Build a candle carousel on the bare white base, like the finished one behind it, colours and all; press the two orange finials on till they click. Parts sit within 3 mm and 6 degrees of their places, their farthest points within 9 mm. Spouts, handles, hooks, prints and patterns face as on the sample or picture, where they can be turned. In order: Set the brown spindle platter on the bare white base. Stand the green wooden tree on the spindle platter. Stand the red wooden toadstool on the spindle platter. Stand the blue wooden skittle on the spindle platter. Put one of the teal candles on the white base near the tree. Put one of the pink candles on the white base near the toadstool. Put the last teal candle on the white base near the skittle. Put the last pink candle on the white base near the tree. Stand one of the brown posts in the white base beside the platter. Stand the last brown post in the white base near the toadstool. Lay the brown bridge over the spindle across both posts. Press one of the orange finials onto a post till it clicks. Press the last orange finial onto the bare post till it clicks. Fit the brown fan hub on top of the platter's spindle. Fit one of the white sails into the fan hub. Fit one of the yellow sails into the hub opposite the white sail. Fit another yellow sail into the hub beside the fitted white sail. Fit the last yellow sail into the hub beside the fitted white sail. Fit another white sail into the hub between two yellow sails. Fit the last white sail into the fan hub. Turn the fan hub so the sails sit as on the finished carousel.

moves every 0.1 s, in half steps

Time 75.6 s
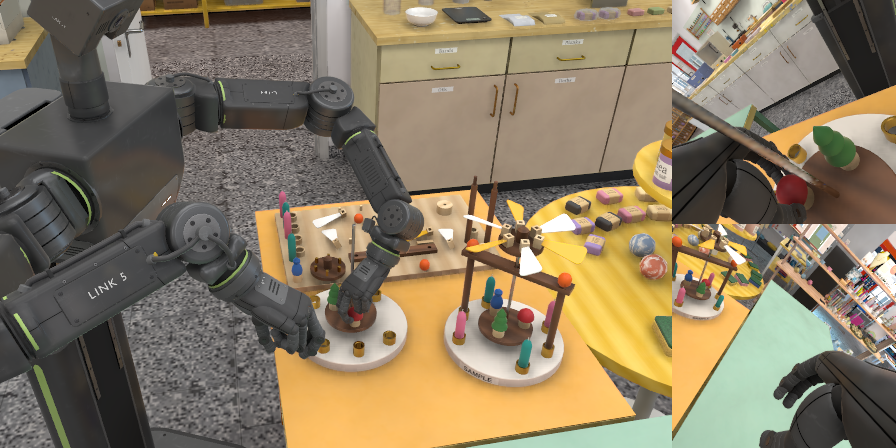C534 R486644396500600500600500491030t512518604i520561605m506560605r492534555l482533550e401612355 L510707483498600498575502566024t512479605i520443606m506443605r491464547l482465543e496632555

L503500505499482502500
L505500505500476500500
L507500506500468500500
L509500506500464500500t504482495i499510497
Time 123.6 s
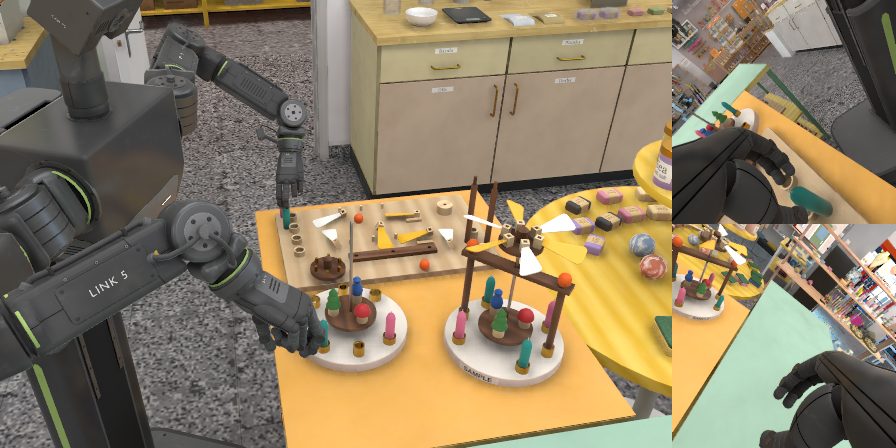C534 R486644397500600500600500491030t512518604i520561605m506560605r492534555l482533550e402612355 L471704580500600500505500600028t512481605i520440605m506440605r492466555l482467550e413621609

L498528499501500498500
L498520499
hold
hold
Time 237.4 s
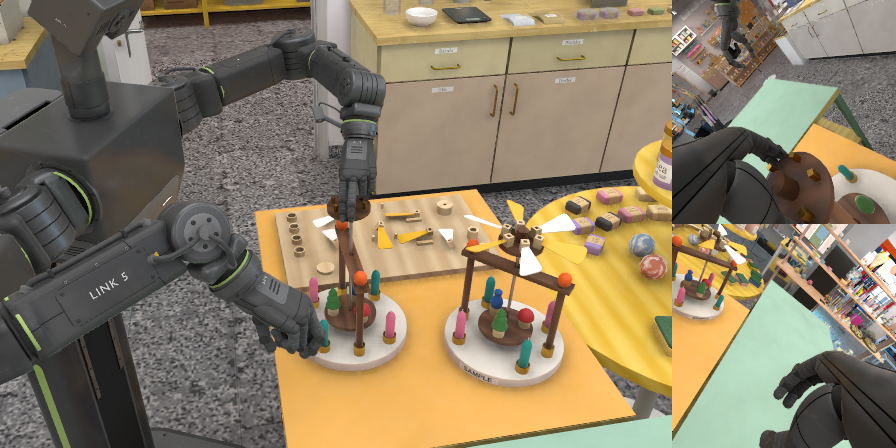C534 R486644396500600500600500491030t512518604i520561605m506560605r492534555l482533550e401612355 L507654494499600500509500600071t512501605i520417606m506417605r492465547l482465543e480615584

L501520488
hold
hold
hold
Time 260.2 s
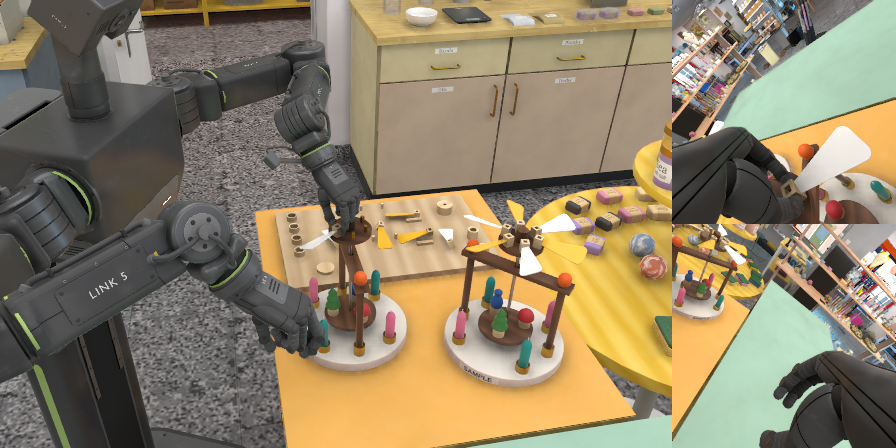C534 R486644397500600500600500491030t512518604i520561605m506560605r492534555l482533550e401612355 L502661488503600501429501571003t513472604i514451605m505463556r492466550l482467546e484620580

L498500501500524500500e491496510
L498502501500532500500
L499502502501532498500m500499498r500499498l500499499
L498500501500524500500
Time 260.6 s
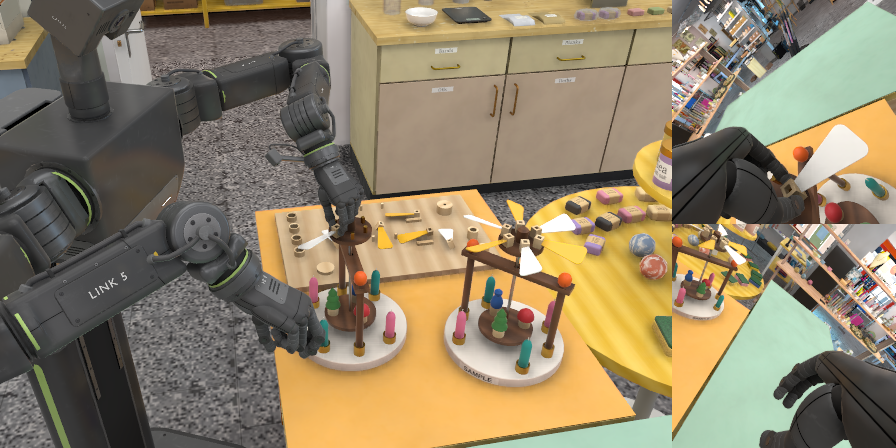C534 R486644397500600500600500491030t512518604i520561605m506560605r492534555l482533550e401612355 L502661488503600501440501580003t514472604i514451605m506463554r492466549l482467544e483619582

hold
hold
hold
hold
hold
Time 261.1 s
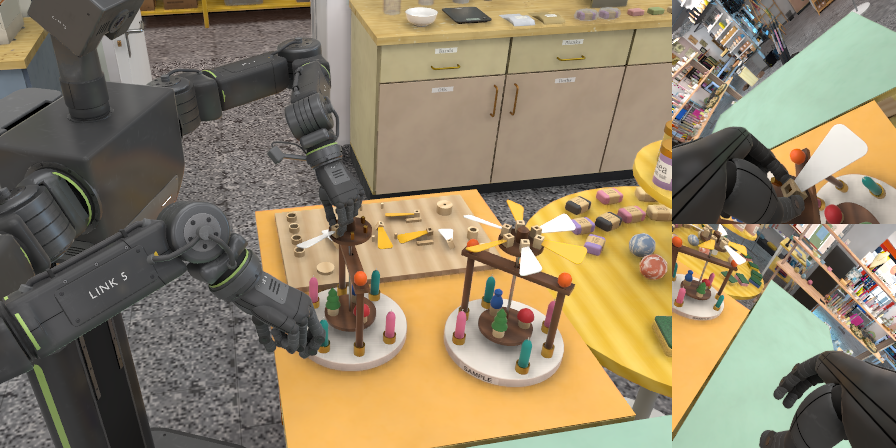C534 R486644397500600500600500491030t512518604i520561605m506560605r492534555l482533550e401612355 L502661488503600501445501583003t514472604i514451605m506462553r492465548l482466544e482619582

L499500502498488499500
L499500502498476499500
L499498502500468500500
L498498501500468500500
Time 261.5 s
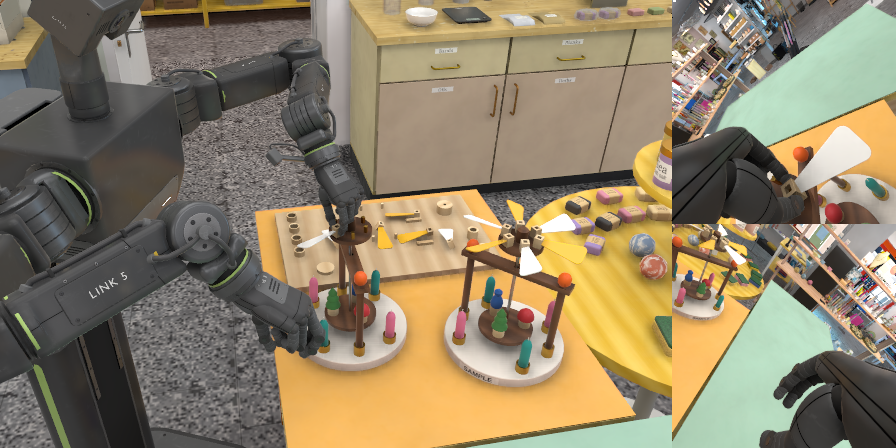C534 R486644397500600500600500491030t512518604i520561605m506560605r492534555l482533550e401612355 L502661488503600501437501578003t513472604i514451605m506462553r492465548l482466544e483619582

L498498499501476498500
hold
hold
L498498501500498500500
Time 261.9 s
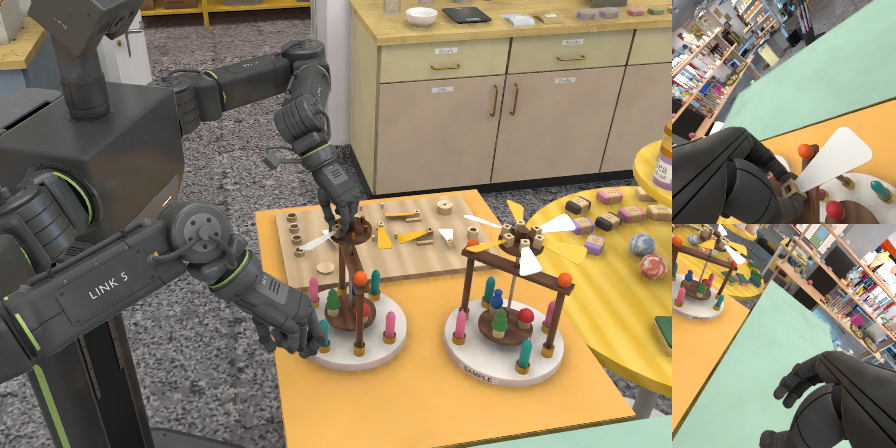C534 R486644397500600500600500491030t512518604i520561605m506560605r492534555l482533550e401612355 L502661488504600501429502571003t513472604i514451605m506462553r492465548l482466544e484619580

hold
hold
hold
Lt501494498i500506498
L499498502t499500500i500501500
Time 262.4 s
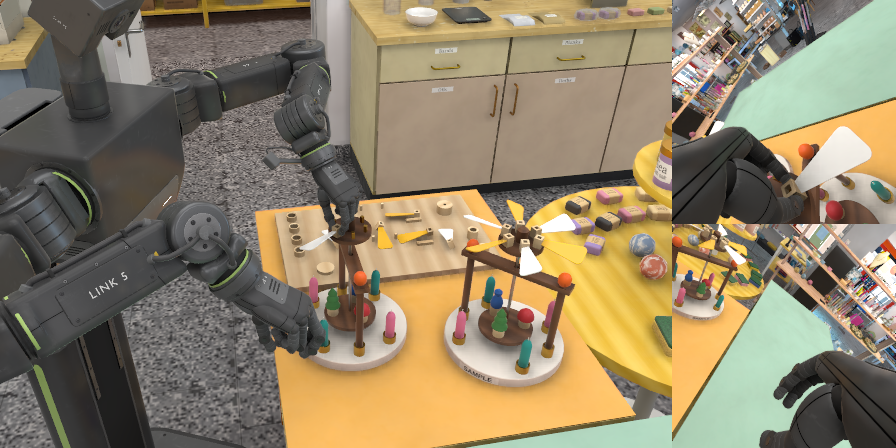C534 R486644397500600500600500491030t512518604i520561605m506560605r492534555l482533550e401612355 L502661488503600501429502571003t513472604i514451605m506462553r492465548l482466544e484619580

L498496501t500501500i500499500
Lt500501500i500498500
L498496501t500502500i500498500
hold
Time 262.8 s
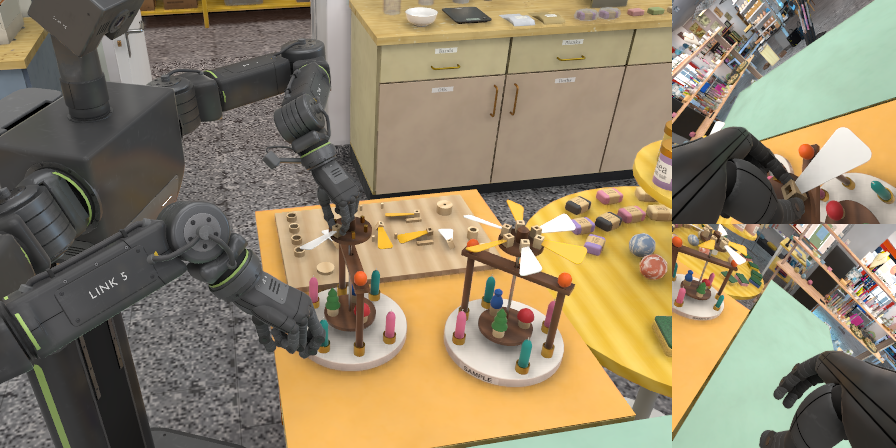C534 R486644397500600500600500491030t512518604i520561605m506560605r492534555l482533550e401612355 L502661488503600501429502571007t513475604i514448605m506462553r492465548l482466544e484619580

hold
Lt500499500
hold
Lt501499500
Lt500496500i500505500m500501510r500501508l500501507
L498500501
L498502501i500505500
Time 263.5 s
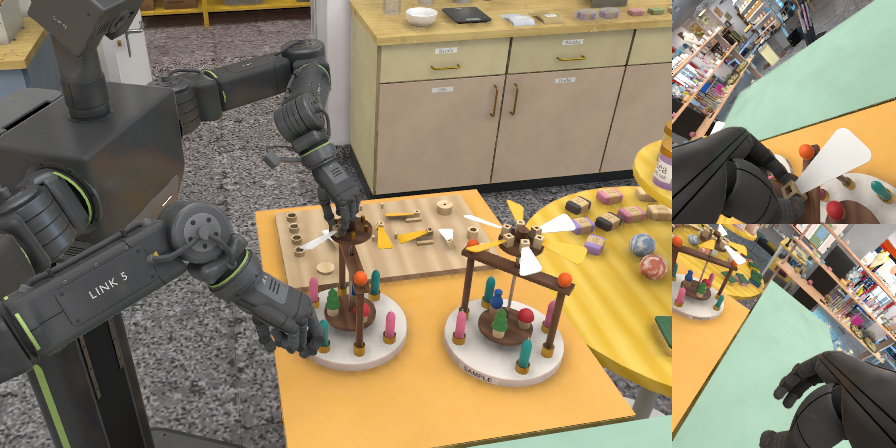C534 R486644397500600500600500491030t512518604i520561605m506560605r492534555l482533550e401612355 L502661488503600501429502571004t513473604i513449606m506464560r492467553l482468548e484619580

Li500504498m500500502l500500501
L499504502t501492497i501509496m500500498r500499499l500499498
Lt501487496i502513495r500500497l501500498
Lm500500497l501500498
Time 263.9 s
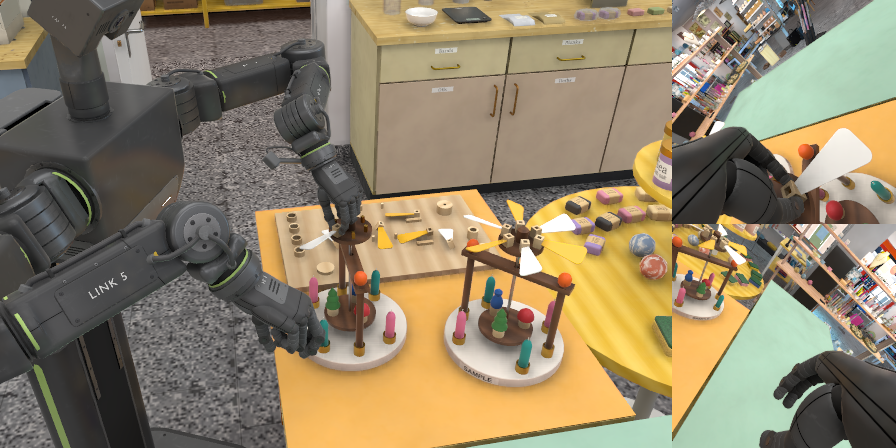C534 R486644397500600500600500491030t512518604i520561605m506560605r492534555l482533550e401612355 L502661488503600501429501571003t513473604i513451605m506463561r492466554l482467548e484619580

L498500501t501487496m500500497r500500498l501500498
Lr500500498
Lm500500497r500500498l500500498
L499500502500502500500
L499500502500512500500m500500497r500500498l500500498
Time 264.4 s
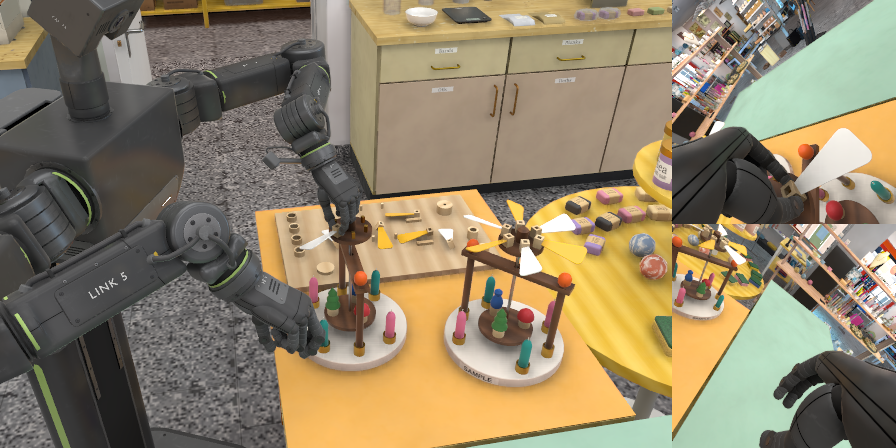C534 R486644397500600500600500491030t512518604i520561605m506560605r492534555l482533550e401612355 L502661488503600501429501571003t513473604i513451605m506463557r492466551l482467546e484619580

L499502502500524500500
L498502501500538500500m500500498r500500498l500499498
L498502501500550500500
L498502501500550500500m500499498r499499498e488498515
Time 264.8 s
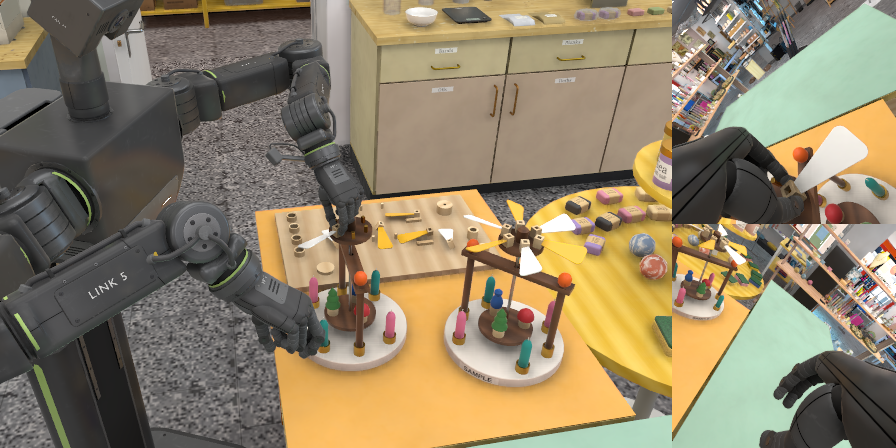C534 R486644397500600500600500491030t512518604i520561605m506560605r492534555l482533550e401612355 L502661488503600501443501582003t513472604i513451605m506463555r492466549l482466544e483620582

L499502502498542499500
L499502502498526499500
hold
L498502501
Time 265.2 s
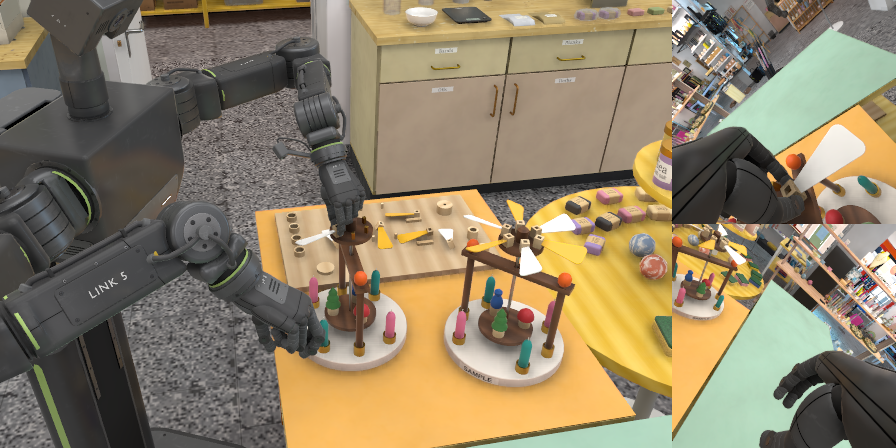C534 R486644397500600500600500491030t512518604i520561605m506560605r492534555l482533550e401612355 L502661488504600500458502591003t514472604i513451605m506462553r491466548l482466544e481619584

hold
hold
L498502501500492500500
L498502501500482500500
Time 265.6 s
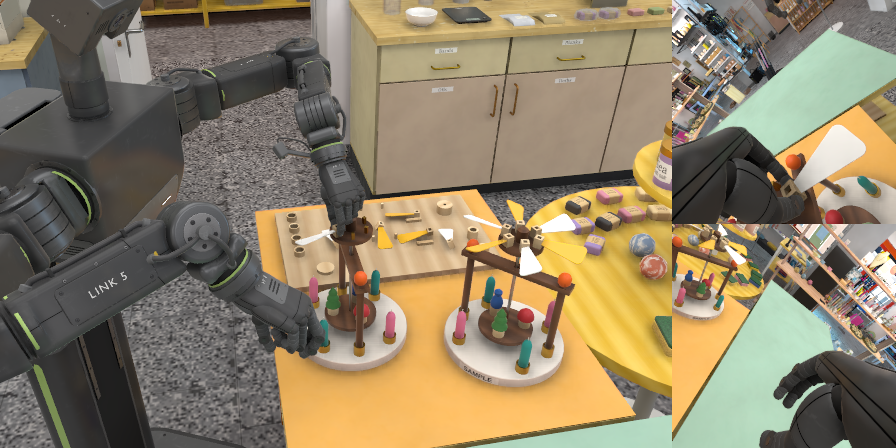C534 R486644397500600500600500491030t512518604i520561605m506560605r492534555l482533550e401612355 L502661488504600500457502590003t514472604i513451605m506462553r491466548l482466544e481619584

L498502501500468500500
L498500501500460500500
L499500502500460500500
L499500502500466500500
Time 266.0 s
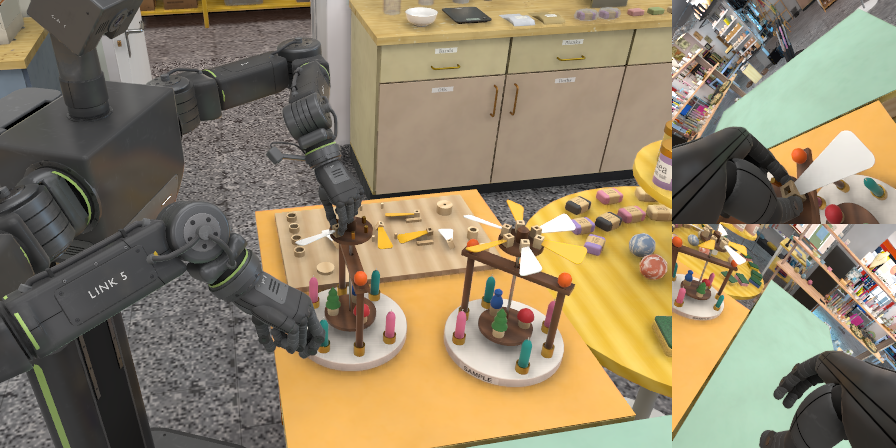C534 R486644397500600500600500491030t512518604i520561605m506560605r492534555l482533550e401612355 L502661488503600501440502580003t512472604i513451605m506462553r491466548l482466544e482619582

hold
L498500501500488500500
hold
hold
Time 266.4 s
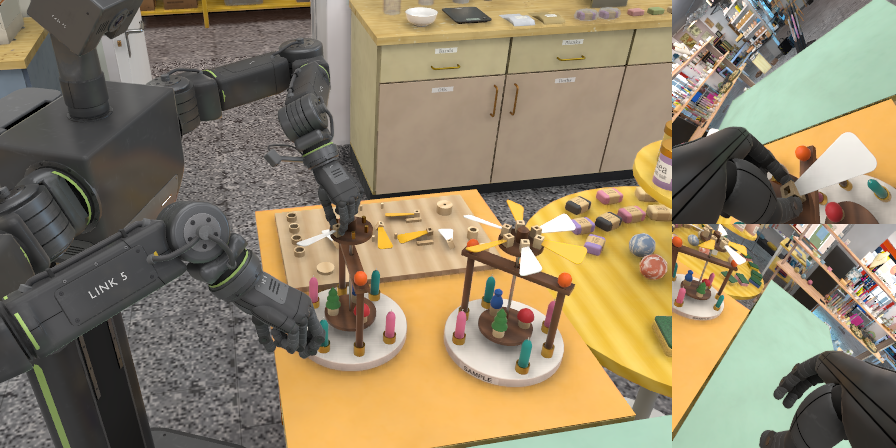C534 R486644397500600500600500491030t512518604i520561605m506560605r492534555l482533550e401612355 L502661488503600501435502576003t512472604i513451605m506462553r491466548l482466544e483619581

hold
hold
L499500502500492500500
L499500502500486500500
L500500500501486498500
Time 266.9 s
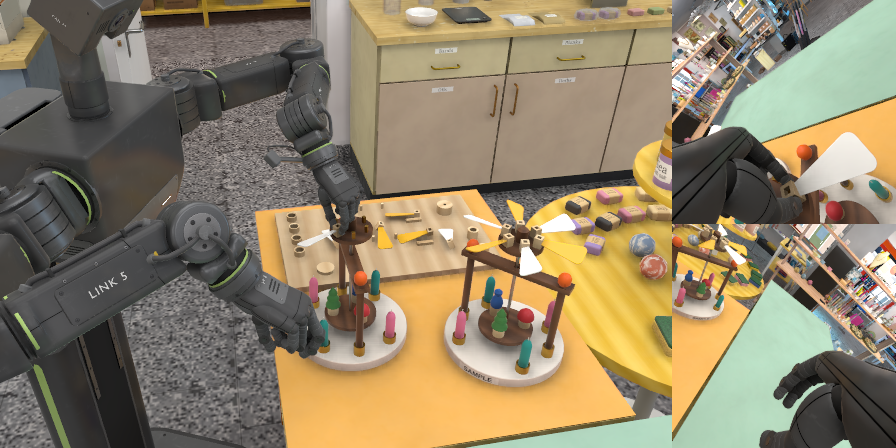C534 R486644397500600500600500491030t512518604i520561605m506560605r492534555l482533550e401612355 L502661488503600501431501573003t511472604i513451605m506462553r491466548l482466544e484619581

hold
hold
L498500501500498500500
hold
hold
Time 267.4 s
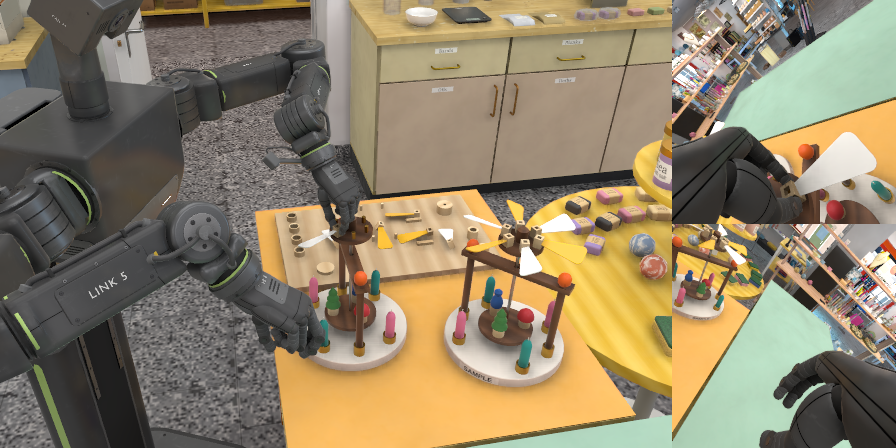C534 R486644397500600500600500491030t512518604i520561605m506560605r492534555l482533550e401612355 L502661488504600501429502571003t511472604i513451605m506462553r491466548l482466544e484619580

Lt504487496r500499499l500499499
Lt502494498i501506498
Lt499500500i500501500r500501500l500500501
L498498501t499501500i500499500r500501501l500501501
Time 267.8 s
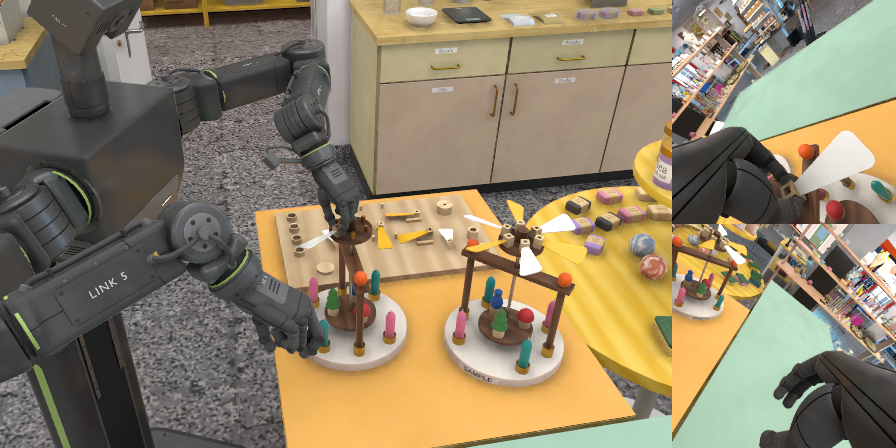C534 R486644397500600500600500491030t512518604i520561605m506560605r492534555l482533550e401612355 L502661488503600501429502571005t512474604i513450606m506462553r491466548l482466543e484619580

Lt500501500i500498500
Lt500502500i500498500
L499498502t500503500i499497500
hold
Lt501501500i500497500m500501502r500500501l501500501
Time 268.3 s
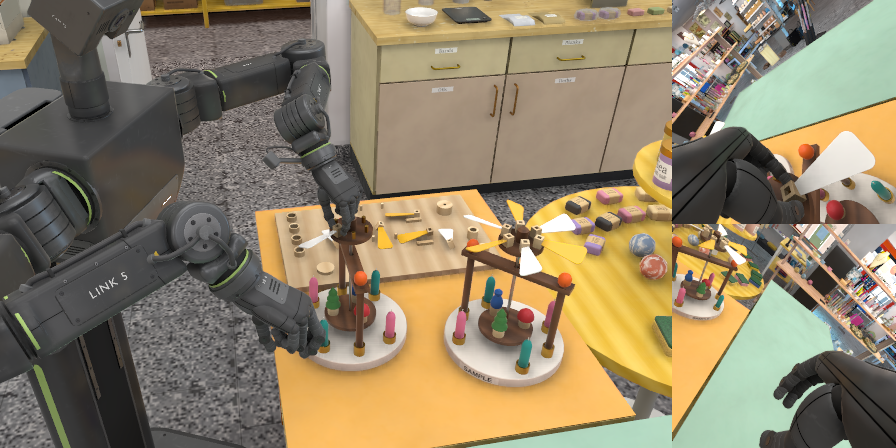C534 R486644397500600500600500491030t512518604i520561605m506560605r492534555l482533550e401612355 L502661488503600501429501571009t511476604i513447606m506462553r492466548l482466544e484619580

L498498501m500502504r500501502l500500501
Lm500501506r500500505l501501504
L498496501t501502500i500497500m500500505r500500504
L498480501m499500504r500500503
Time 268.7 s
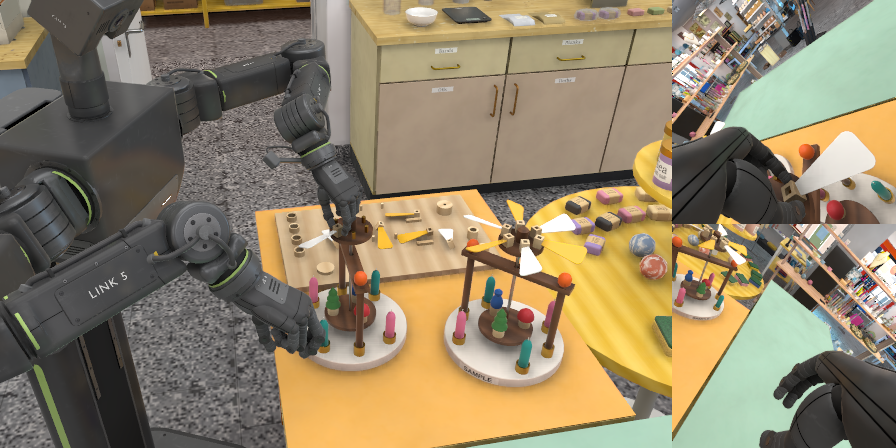C534 R486644397500600500600500491030t512518604i520561605m506560605r492534555l482533550e401612355 L502661488503600501429502571010t512477604i513445606m506464559r492466552l482467547e484619580

L502462507500498500500m499500504r500500502
L514456525500484500500m500500502r500500502l500500502e489474511
L531458546499468502500m500500502e479470523
L549464570498448501500e466458532
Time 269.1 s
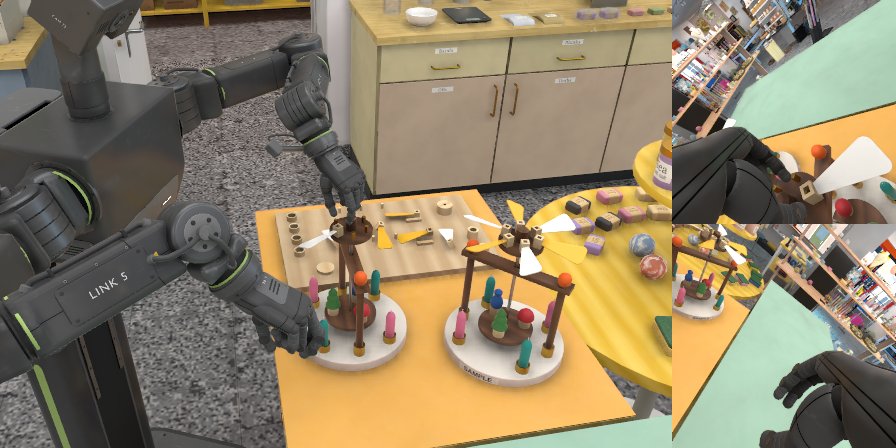C534 R486644396500600500600500491030t512518604i520561605m506560605r492534555l482533550e401612355 L504655491503600501424501565013t513478604i513442606m505464562r492466555l482467549e483616582

L561470587497434503500r500500501l500500501e461456535
L570476602498428501500e454454539
L573480611498430501500e452464539
L571488619498436499500e449478542
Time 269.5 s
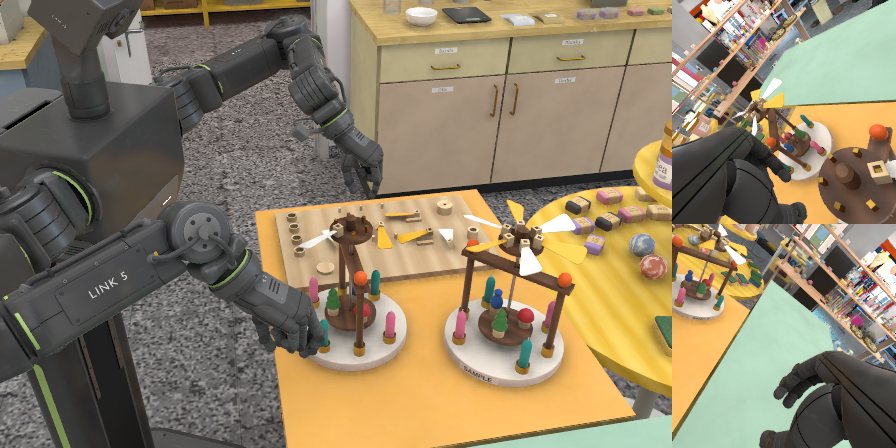C534 R486644397500600500600500491030t512518604i520561605m506560605r492534555l482533550e401612355 L515651505501600500406501534013t513478604i513442606m505464562r492467556l482467550e476609588

L572494623498442499500e451498543
L570498629498444499500
L570502631498446499500
L568504631498446499500
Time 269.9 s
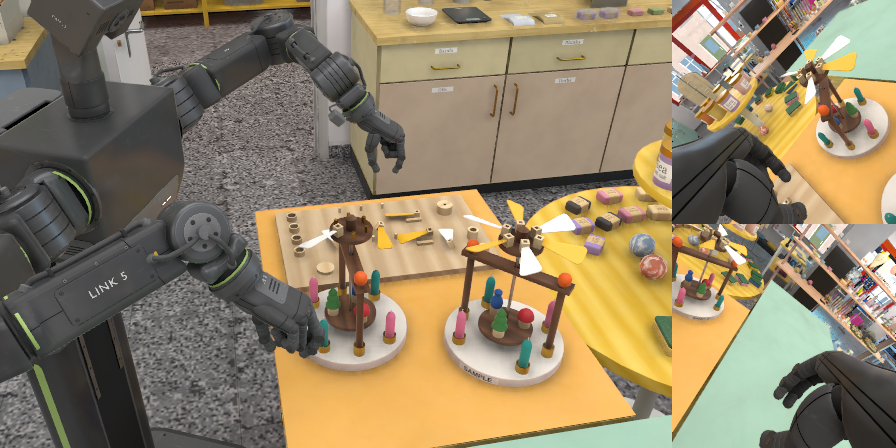C534 R486644397500600500600500491030t512518604i520561605m506560605r492534555l482533550e401612355 L527650525501600499400501503013t513478604i513442606m505464562r492466556l482467550e468610595

L566506630498444499500
L566508630500444500500
L565510632500444500500
L564524630500442500500
